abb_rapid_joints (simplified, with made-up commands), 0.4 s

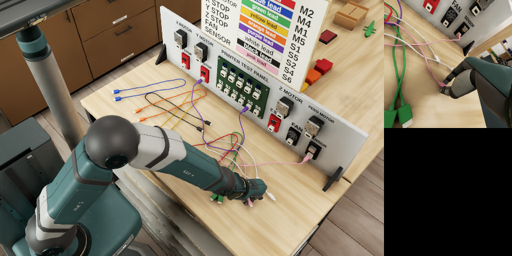R joints -64 29 116 -3 -3, 291 494 15, 3 -1 -100, 40 91 1, 2, tips 14 33 124, 17 55 125, 7 45 63. Torso joints 611. Base. Camera 525 26 1009, -45 42 -78, 69 72 -1
MoveAbsJ [-63.6,29.3,115.9,-2.6,-3.2], v10, fine, tool0;
g_MoveTo 1.6;
Set_thumb [14.3,33.3,124.5];
Set_index [16.9,54.9,125.5];
Set_middle [6.7,44.9,62.8];
Set_torso [610.9];
Set_base [0.0,0.0,0.0];

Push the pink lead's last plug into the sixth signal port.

MoveAbsJ [-63.5,30.5,115.7,-3.1,-3.4], v20, fine, tool0;
g_MoveTo 0.0;
Set_thumb [15.3,39.7,122.5];
Set_index [17.4,49.3,123.4];
Set_middle [6.7,45.0,62.8];
Set_torso [609.9];
Set_base [0.1,0.0,0.0];
